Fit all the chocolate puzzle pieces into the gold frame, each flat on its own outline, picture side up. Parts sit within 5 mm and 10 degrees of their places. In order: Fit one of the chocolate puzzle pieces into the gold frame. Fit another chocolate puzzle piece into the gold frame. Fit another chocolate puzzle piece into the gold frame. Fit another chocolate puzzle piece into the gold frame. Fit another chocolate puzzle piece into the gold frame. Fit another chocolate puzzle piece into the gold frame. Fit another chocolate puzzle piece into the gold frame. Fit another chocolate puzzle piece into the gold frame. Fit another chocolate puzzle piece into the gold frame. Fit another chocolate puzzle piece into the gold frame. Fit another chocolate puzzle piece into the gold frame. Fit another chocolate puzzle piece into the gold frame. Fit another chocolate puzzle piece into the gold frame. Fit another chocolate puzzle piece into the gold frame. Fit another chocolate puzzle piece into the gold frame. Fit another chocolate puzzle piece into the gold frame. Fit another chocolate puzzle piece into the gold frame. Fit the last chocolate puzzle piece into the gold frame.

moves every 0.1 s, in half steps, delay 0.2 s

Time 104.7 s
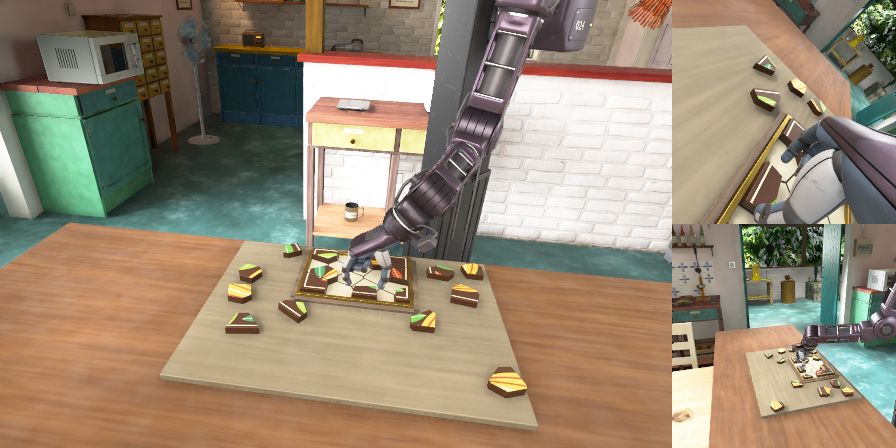C528 R519610403500600500400500508029t513511604i513567605m505536562r492533556l482532550e577555460

R437466474508444501500m500500501r500500501l500500501
R422462469511432501500
R410450463512420505500
R404434460512412508500
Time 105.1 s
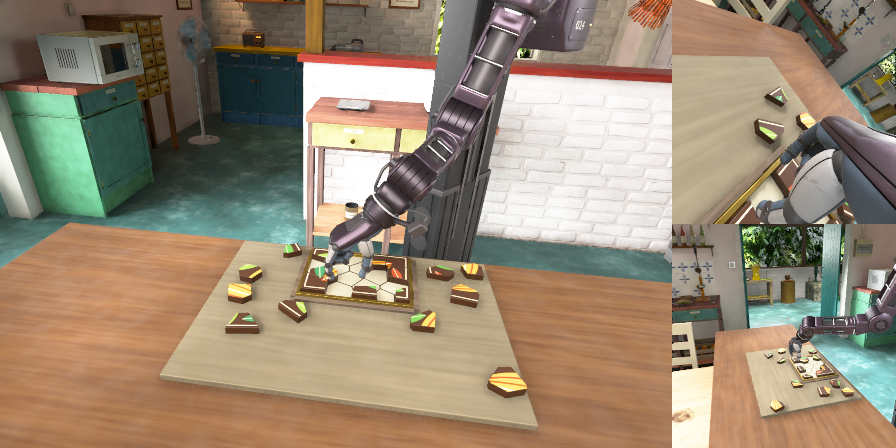C528 R509604399499600505403500478027t513512604i513567605m505536562r491533556l482533550e567552462

R401416460510408509500
R403400461510410509500
R406386461509414511500
R415384464506422511500
